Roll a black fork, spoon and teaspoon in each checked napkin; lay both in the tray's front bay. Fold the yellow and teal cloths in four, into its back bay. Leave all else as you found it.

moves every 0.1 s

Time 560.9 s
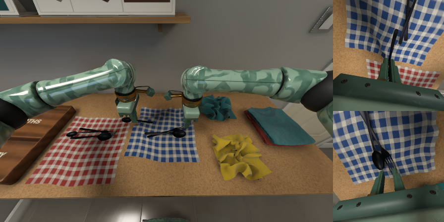C545 R522597328500600500500500600016e589534300 L465594329500600500497500400004e402545294 E500546

R504502531
R504504527501500500495
R503506521
R502510512501500500497
R501513504
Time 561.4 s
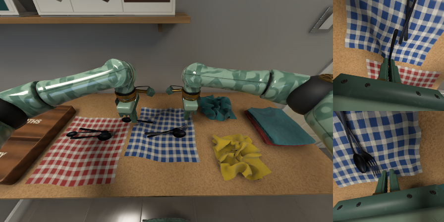C545 R524601339500600499500501600007e586537302 L465594329500600500497500400004e402545294 E500546

R500517500501500500497
R500519499
R500513500
hold
hold
hold
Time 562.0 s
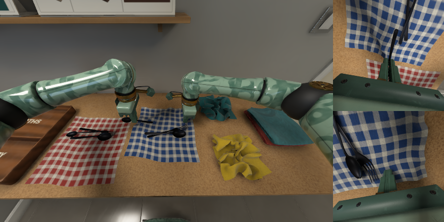C545 R524607339500600500500500600000e585542302 L465594329500600500497500400004e402545294 E500546

R500499499
hold
R500499497
R500499495
R500500493
R500500493
R500499492
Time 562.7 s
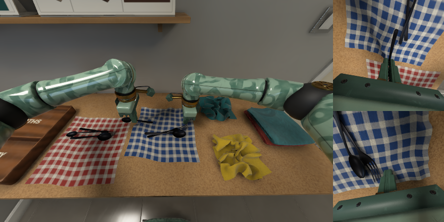C545 R524608337500600500500500600000e587542301 L465594329500600500497500400004e402545294 E500546

R500499492
R500499492
R500500491499500501500
R500500492
R500500492
